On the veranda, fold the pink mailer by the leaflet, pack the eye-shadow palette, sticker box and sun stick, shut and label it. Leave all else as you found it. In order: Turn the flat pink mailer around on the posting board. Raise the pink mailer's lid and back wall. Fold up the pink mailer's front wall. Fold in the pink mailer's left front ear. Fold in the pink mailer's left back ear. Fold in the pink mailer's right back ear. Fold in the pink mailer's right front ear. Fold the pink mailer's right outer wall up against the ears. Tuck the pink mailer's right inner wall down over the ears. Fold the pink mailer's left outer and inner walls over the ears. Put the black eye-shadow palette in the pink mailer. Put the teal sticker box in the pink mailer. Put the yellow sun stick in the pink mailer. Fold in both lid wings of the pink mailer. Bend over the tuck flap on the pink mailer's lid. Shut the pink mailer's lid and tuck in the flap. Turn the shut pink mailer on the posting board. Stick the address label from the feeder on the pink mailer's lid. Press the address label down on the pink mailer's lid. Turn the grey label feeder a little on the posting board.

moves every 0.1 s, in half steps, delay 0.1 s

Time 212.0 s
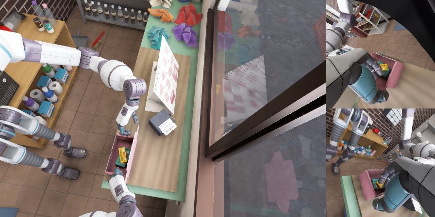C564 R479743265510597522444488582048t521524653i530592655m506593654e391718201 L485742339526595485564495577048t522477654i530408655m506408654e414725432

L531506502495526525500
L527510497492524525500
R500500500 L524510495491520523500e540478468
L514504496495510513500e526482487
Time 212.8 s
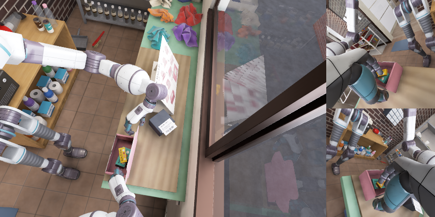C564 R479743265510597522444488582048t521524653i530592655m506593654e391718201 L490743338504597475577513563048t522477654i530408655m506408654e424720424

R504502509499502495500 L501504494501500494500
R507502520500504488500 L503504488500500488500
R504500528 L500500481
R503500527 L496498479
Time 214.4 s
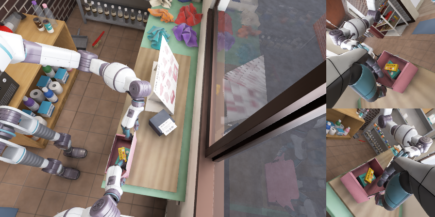C564 R477744275531594516492486599025t521538651i530579652m506587654e371729197 L487744331523594475541514590027t521464652i530419653m506414654e408730432

R490502513504540498500t501500501i500502501m500498500 L488504493496464500500t501501501i500498501m499502500
R492502514505540499500t501499501 L489502491496462500500t500504501i500496501m499500500
R490500517505540499500t502499501i500502501 L489502491496462500500t501506501i500495501m499499500
R491500520504542500500t502497501i500503501 L488502488496464500500i500498500m500499500
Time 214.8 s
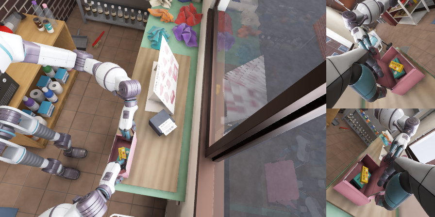C564 R476744278535593509520483596027t520535653i530581654m506584654e362734197 L485744330529593480516516597033t520468653i530415654m506415654e399734435

R493500524504540500500t502496501i500504501m499501501 L488502486497464501500m500499501
R497502528504538500500t502498500i500502500m499501501 L489502484497462501500t503499500m500500501
R498502534504532500500 L490502478497464501500
R500502535503524499500t503502500 L489502475495466501500t503499500e468536467
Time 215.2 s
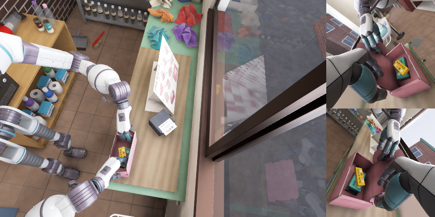C564 R475744283535593503545480587033t519530653i530584654m506583654e358740203 L483744327533593486490518598035t520471653i530415654m506416654e393739434

R502500524503514499500 L492500470495472501500t502496500i500501500m500501500
R502502508500502500500t503500500i500502501m500503501 L494500471497480501500t502494499i500502500
R500500493497486501500t503497499i500505500m500506500 L496500486503502499500t501496499i500501500m500498500
R499502483493474500500t502500499i500501500m500502500 L500502507505522499500t501499500i500499500m500497500
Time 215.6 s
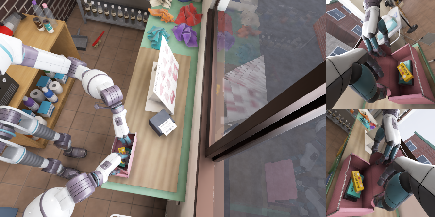C564 R475744285536593502547480586038t522529653i530587655m506587655e358741205 L481744323534593488478520596031t521468653i530416654m506417654e390743428

R499500478493468500500t502497500i500503500m500503500 L507500520508532498500t501506500i500494500m500493500
R501502479493466500500t501495500i500506500m500505500 L506500522505534499500t500510500i500490500m500491500
R502500480495466501500t500492500i500507500m500506500e522472478 L506500517504534500500t500511500m500492500
R503500483495466501500t499494500 L507502516504534500500t500508500
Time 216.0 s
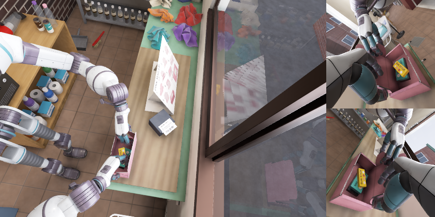C564 R475744281535594505525485596050t523522653i530593655m506592655e362734198 L482744326532593485501516599050t521478653i530407654m506407654e396737434

R505500484496466500500t499496500 L508500514505536499500t501503500
R502498485497470501500 L504502516505532503500t501499500
R480488483503486506500t499502500 L487502525504518514500t500498500
R453474481508504510500t499503500 L467506532501502526500t500497500i500501500m500501500
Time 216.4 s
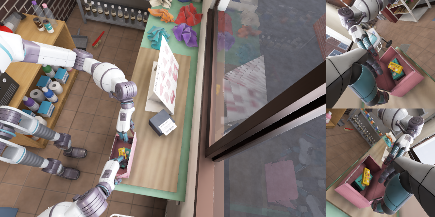C564 R474743278533594511507486599055t522519653i530594655m506594655e365730195 L482745330526595482521513597054t522480653i530406654m506406654e401732436

R431462475515516514500 L455506529501490533500t500494500i500505500m500505500
R426454468519520518500 L453504516501482533500t500492500i500508500m500508500
R437456465523522520500 L460504502501476531500t500490500i500510500m500510500
R455464466522524522500 L467506490499472530500t500490500i500509500m500506500
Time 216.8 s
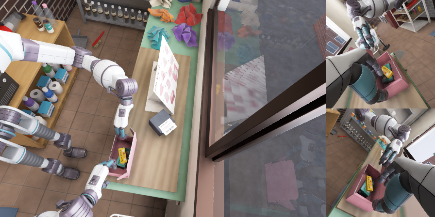C564 R459734273524595519522476595052t522521653i530594655m506594655e352728188 L472746334506598484507516598037t522472653i530414654m506414654e398732440

R474472466522524522500 L472506484497470524500t500497500i500504500m500505500e476522493
R490476466522522522500 L476506481497468521500t500498500i500503500m500504500
R504484470522522522500 L478506478496466519500i500501500m499500500
R517488471521522524500 L481504477495464516500t500492498i500506499m500502499
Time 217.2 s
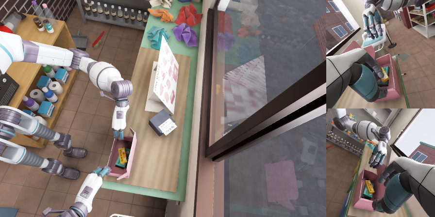C564 R456729266514594531541466585052t522521653i530594655m506594655e345727185 L466747330494598481482517597028t522467653i530419654m506419654e392736438

R530496473521522524500 L484506476494464515500t500498500i500501500m500501500
R542500476519522523500 L485508477495464513500t500498500i500501500
R552504479519522523500 L487508478493464512500t501492499i500505499m500503500
R560510482518520525500 L489508479491464511500t500501500i500499500m500500501
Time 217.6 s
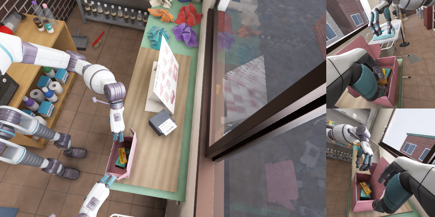C564 R463728262503590543559463572052t522521653i530594655m506594655e348728186 L463748325490596475456518588020t522461652i530423654m506420654e385741436

R565514485518520525500 L490510482491464511500i500497501m500499500e449534477
R567516489518522525500 L491508483490464508500t499505501m500499500
R567520493517522526500 L491510483490462508500
R566524499514520527500 L490512485490462508500
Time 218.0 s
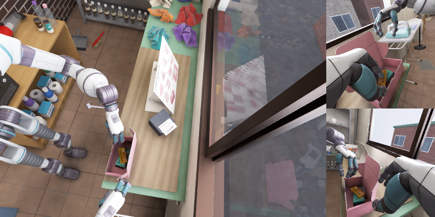C564 R476732259494583556575467557052t522521653i530594655m506594655e357730191 L461750321490594466433519572024t521464653i530420655m506420654e375748431

R562524504514520527500 L493512489489464507500
R558526509513522526500 L493514491489464507500
R546530516511522528500 L494514494489464507500
R534524520511520525500 L494514494488464505500e426536445
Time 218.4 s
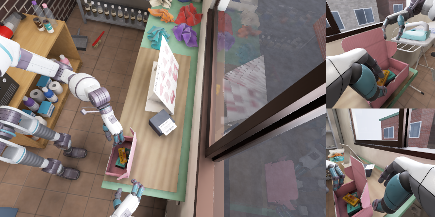C564 R488736261486574565588479542052t522521653i530594655m506594655e365731197 L460753319495590456416519550024t521464653i530420655m506420654e362755424

R517516515507514516500 L494514494488464505500
L493518496487464506500
R500498500 L496514500485464505500
L496518502485464505500
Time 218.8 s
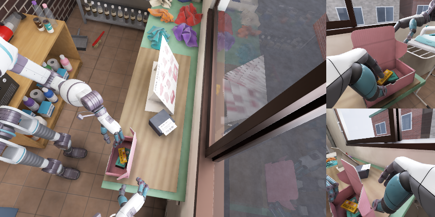C564 R490738263485571569592484536052t522521653i530594655m506594655e367732198 L459755318502586448406519528024t521464653i530420655m506420654e350760415

L496520502485464505500
L498518503488466505500e431512440
L497512501492478502500e459504471
hold
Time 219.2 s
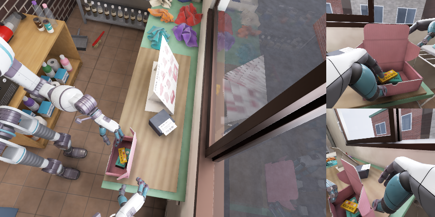C564 R490738263486571569592484536052t522521653i530594655m506594655e366732198 L459758318513580441401517502024t521464653i530420655m506420654e332764401

hold
hold
hold
hold
R498500499
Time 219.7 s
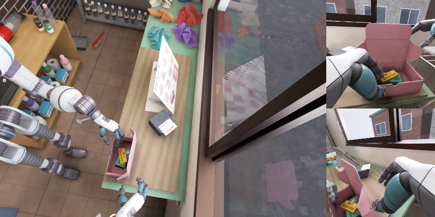C564 R490738263486571568592484536052t522521653i530594655m506594655e366732198 L459758318513580441401517501024t521464653i530420655m506420654e332764401

R497498501 L498500499
hold
R500500500
hold
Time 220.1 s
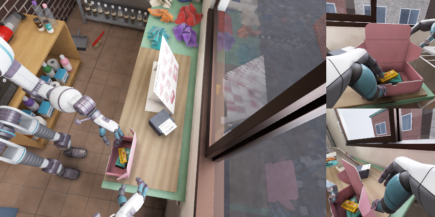C564 R490738263486571568592484536052t522521653i530594655m506594655e366732198 L459758318513580441401517501024t521464653i530420655m506420654e332764401

hold
L501510491t500499500i500501500m500501500e508498514
L501522482e513494526
L501528479e507496516
